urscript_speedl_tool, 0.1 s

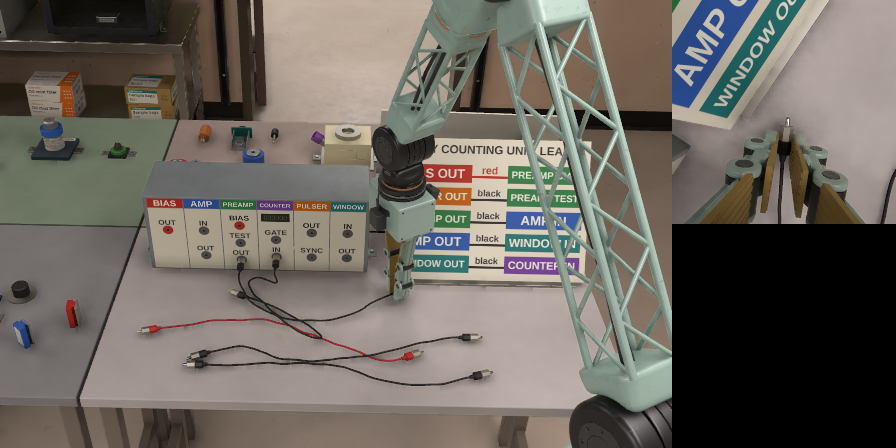R 148 1047 1243, 4 100 2, 44 0 -90, 13. Camera 1087, 1 58 81, 100 -2 0

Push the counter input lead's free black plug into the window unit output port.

speedl(in_tool([-0.049, -0.035, -0.054, 0.04, 0.00, -0.45]), a=5)
rq_move(255)
